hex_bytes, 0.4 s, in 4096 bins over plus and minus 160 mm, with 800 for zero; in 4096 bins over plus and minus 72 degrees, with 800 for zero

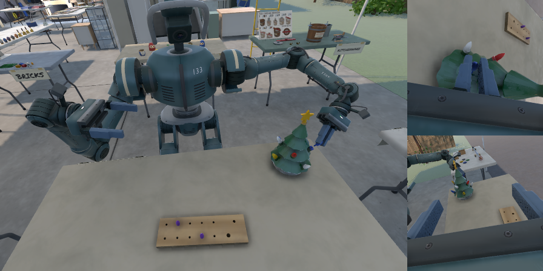R -218 289 405, 99 14 -1, -1 -3 -100, 110. L 422 500 518, -51 64 -57, -82 -57 9, 12. Base. Camera 659, -3 66 75, 100 4 0

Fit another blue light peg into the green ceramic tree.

8008008008008008000007CC7C7822800800800FFF800800800
